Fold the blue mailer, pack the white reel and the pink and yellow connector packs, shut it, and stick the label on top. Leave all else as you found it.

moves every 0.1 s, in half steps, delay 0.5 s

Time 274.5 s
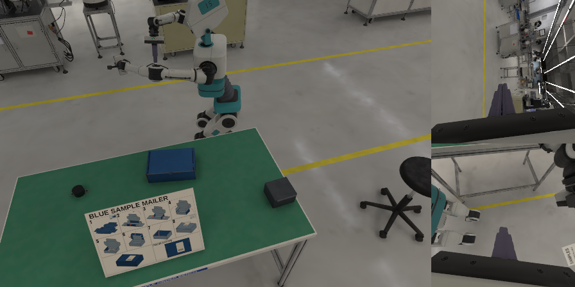C546 R382752691498591458400500505000e423707781 L309755692447537576479407530000e405717598

B518501544
B520501550
L501502498 B522501555
B524501560
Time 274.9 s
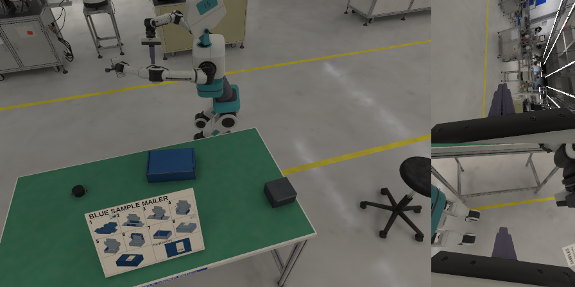C546 R378752684500591458400500499000e413707777 L305755681443537573477407529000e407717593

B526501565
R501500498 B527502569
B529502572
R501500498 L501500498 B530502575
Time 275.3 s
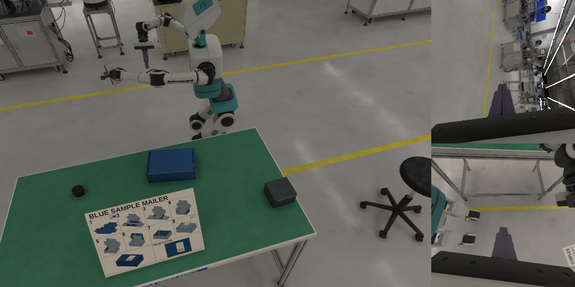C546 R370752668506591458401500486000e393707765 L298755655434537565473407526000e411717582

B531502577
B532502580
B533503582
L501500498 B533503583
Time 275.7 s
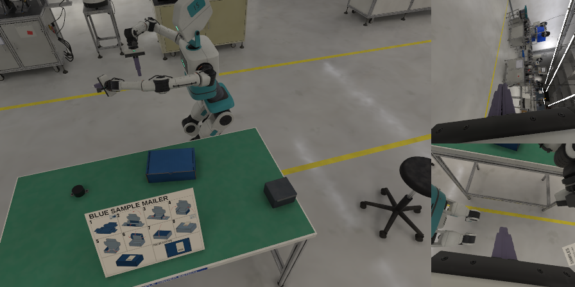C546 R363752644514591460406500467000e366707743 L295755616422537551469407520000e420717566

B533503583
B533502584
B534502584
B533502582
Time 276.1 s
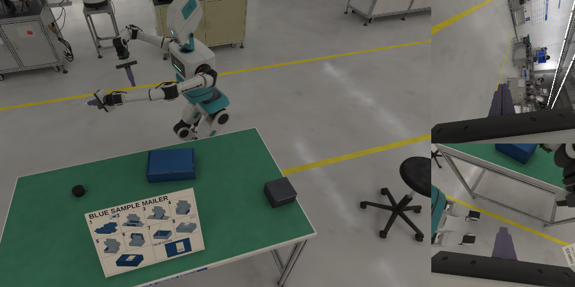C546 R361752612523591464416500445000e341707710 L301755570412537531465407512000e435717551

B533503581
B532503579
B531502577
B529502574
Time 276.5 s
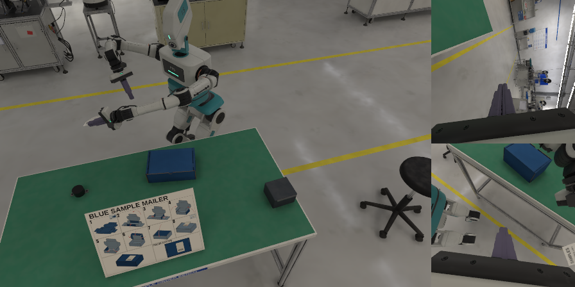C546 R367752579531591472433500426000e323707668 L321755523407537508463407503000e454717538

B528502571
B527502567
L498500499 B525501563
B523501558
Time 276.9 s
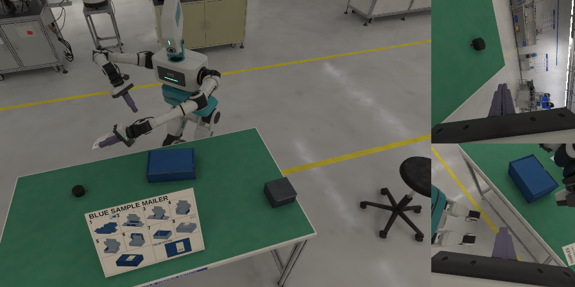C546 R381752549538591480454500411000e316707624 L350755483408537484464407493000e475717531

B521501554
B520501548
L499500502 B517501543
B515500537
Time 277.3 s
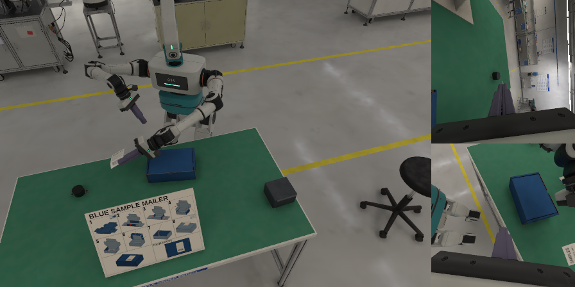C546 R399752526541591489474500403000e319707586 L383755455414537465466407486000e495717530

L499498502 B512500531
R498500499 L498498499 B510500524
B507500518
R497500501 L496500501 B505500512
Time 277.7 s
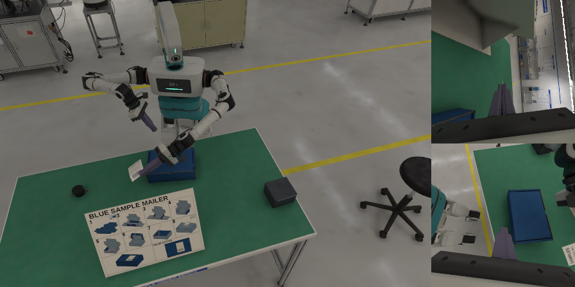C546 R415752512542591496490500400000e327707557 L412755439421537451469407480000e509717532

hold
hold
L500500500
hold
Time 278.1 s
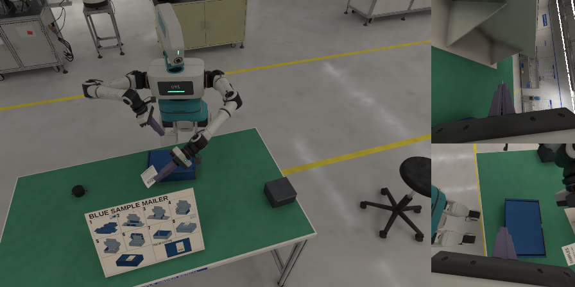C546 R426752505542591500500500400000e333707541 L429755432426537444471407477000e518717534

hold
L502500520499508502500
L506500542498518506500
L511500558498524508500
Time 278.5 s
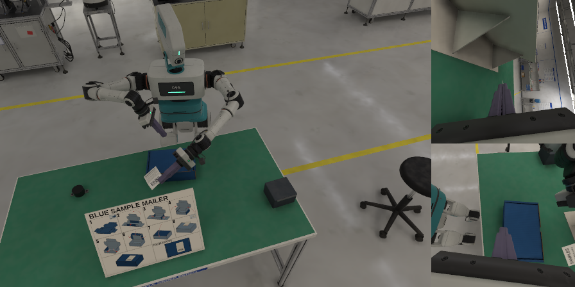C546 R428752504542591501502500400000e335707538 L433755431427537442471407477000e519717534

L511500571495530509500
L511498577495532509500
L512498580497532510500
L512498580497532510500
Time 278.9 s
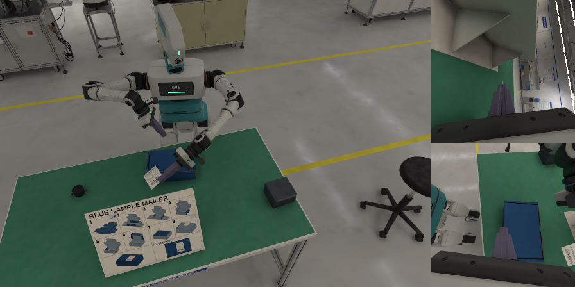C546 R428752504542591501502500400000e335707538 L432755433426537444471407477000e520718534

L515502578497534510500
L514512576497534510500
R501502498 L512526569497530510500
R505512485500496500500 L508544547498520506500
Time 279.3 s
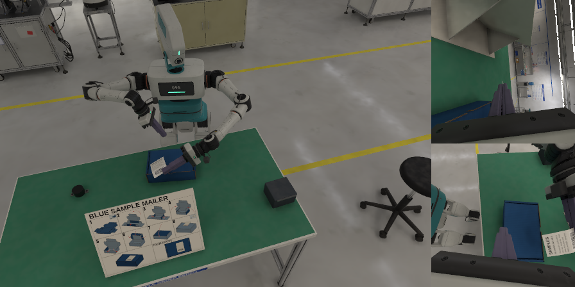C546 R428752504543591501502500400000e335707538 L435755447414531459473405486000e532725538

R512524470500492500500 L504558520
R517536459500490500500 L500558506
R520542456500490500500 L499548502
R519546466500492500500 L500534500e493514496
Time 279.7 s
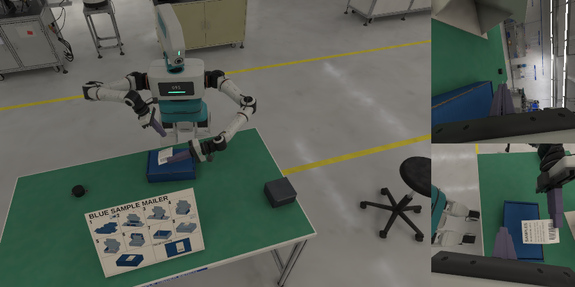C546 R428752504543591501502500400000e335707538 L438756464405524480477403495000e539732543

R519548481 L498524499e492506493
R514540494498498499500 L500512500500500500500
R511530499
R506516500 L500500500
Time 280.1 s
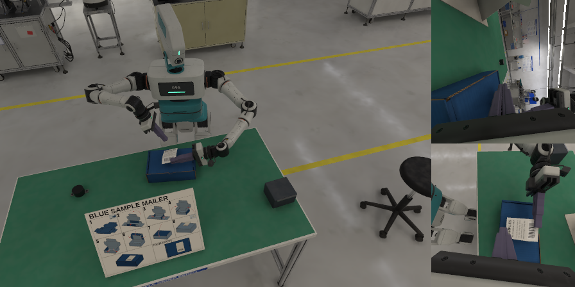C546 R430757498542591503507500400000e339710535 L439767471403521488479402497000e540740544

R502506501
L500500500
hold
R500502500
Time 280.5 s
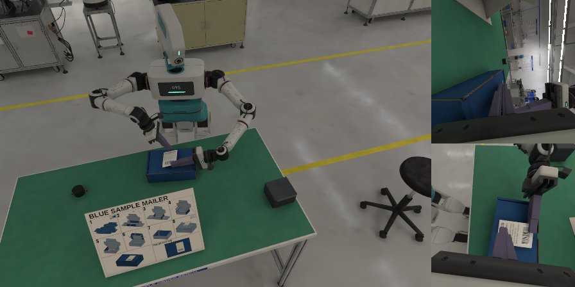C546 R434767493542591505512500401000e343714531 L439772471403521489479402497000e539743543

R500522500
R500540500
R500540500
R500528500 L500500500500500500513
R499514502
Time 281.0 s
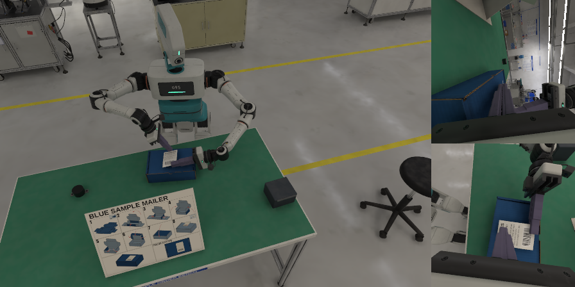C546 R435769493542591505512500401000e344715531 L439772471403521489479402497000e539743543

hold
hold
R499510502
hold
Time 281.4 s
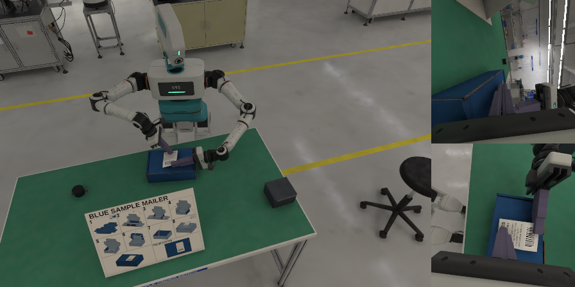C546 R435776493542591505512500401000e343718530 L439772471403521489479402497000e539743543

L500500500
L506494500
L516490501
L537488501
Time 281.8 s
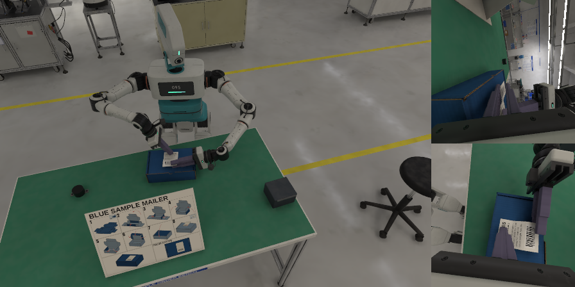C546 R435776493543590504512499401000e343719530 L439772471403521488479402498013e539743543

L549484505
L539472504
R500506500501500503514 L516464503
R500486500 L487482502501502492500
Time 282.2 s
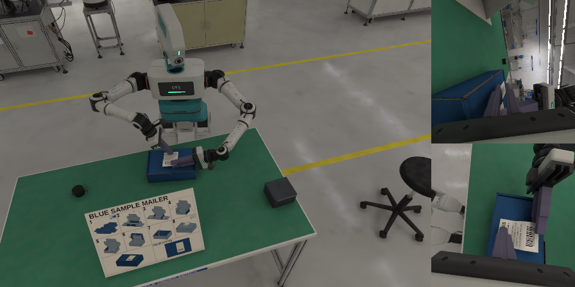C546 R435776493543590504512499401000e343719530 L439772471403521489479402497013e539742543

R499464496 L462510500502500482500
R503464470 L449520502502500480500
R506484447 L453522504502500480500
R506514454 L470528501502500486500
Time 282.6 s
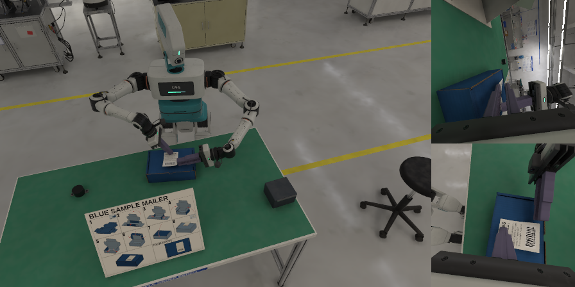C546 R435776493543590504512499401000e343719530 L448768472403521488479402498013e544740547

R502532473e513510494 L485532501502500494500
R502530488 L496528501
R501520496 L498518499
R500516500 L500514500
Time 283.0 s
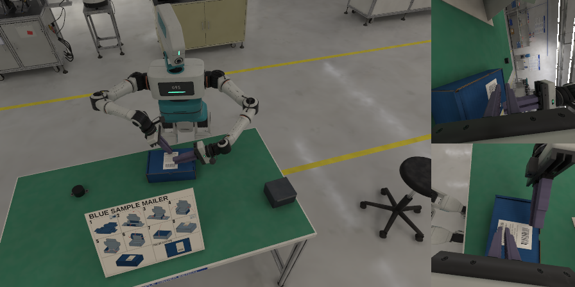C546 R435771491542591505512500401014e345717530 L441767472406531489469405497013e542735544

R498514499 L500514500
R498514499 L500514500501500498500
hold
hold
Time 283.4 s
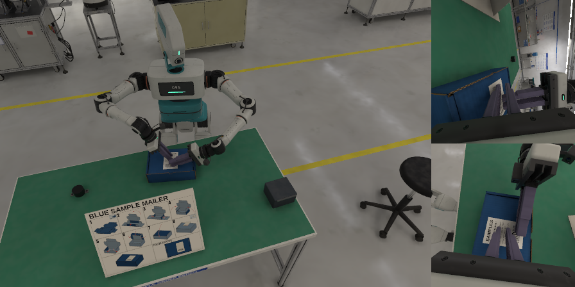C546 R436775484542591505512500401014e350719528 L437773473408537490463407495013e539734542

R498500499 L500498500
R496484499502500501505 L502482501501500498507
R484460499500500500500 L516460501
R467444498498500499517 L532444504500500500517e519462514
R447448496 L553448506
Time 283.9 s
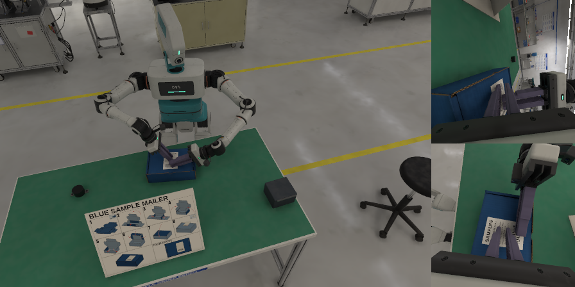C546 R436776484542590504512499401014e349719528 L437774473408537489464407496012e538735542

R431456493500500500511 L569456507500500500511
R423460490 L577460508
R423458490502500501511 L577458510500502500512
R423460492 L577460510
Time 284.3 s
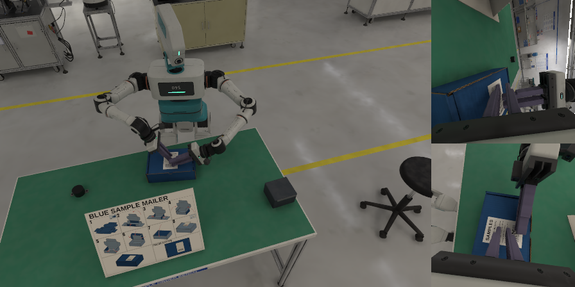C546 R435773483542591505512500401018e349718528 L438770473408537489463407496019e540732543

R425462493499500502507 L575462509500500500507
R435466492 L565468506500500500500
R451474495 L549474505
R474488496 L527486502
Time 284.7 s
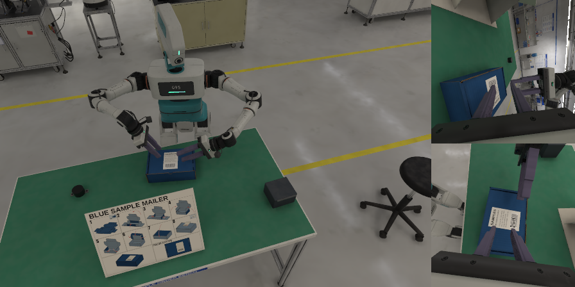C546 R421762482542590504511499401042e341715532 L452760474408537489463407495041e547727549

hold
hold
hold
R500500500
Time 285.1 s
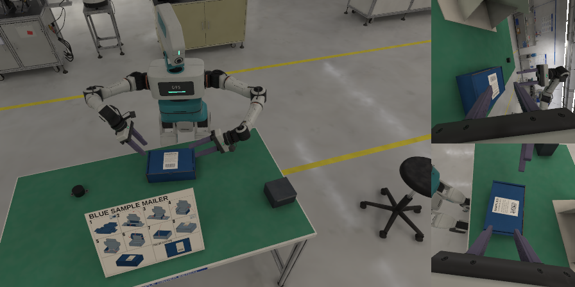C546 R405753480542591504511499401060e334713536 L468751476408537489463407496060e553724555

hold
hold
hold
hold
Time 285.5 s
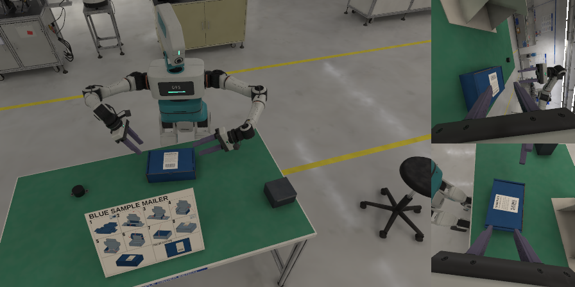C546 R401752480542591504511500401060e334712537 L472749477408537489463407496060e554724556

hold
hold
hold
hold
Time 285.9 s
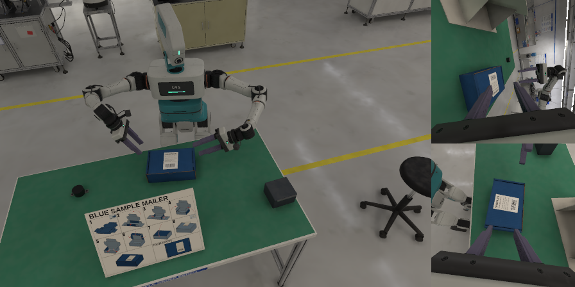C546 R401752480542591504511500401060e334712537 L472750477408537489463407496060e554724556

hold
hold
hold
hold
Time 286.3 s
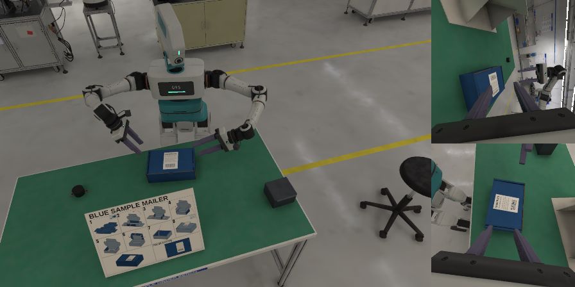C546 R401752480542591504511500401060e334712537 L472750477408537489463407496060e554724556

done
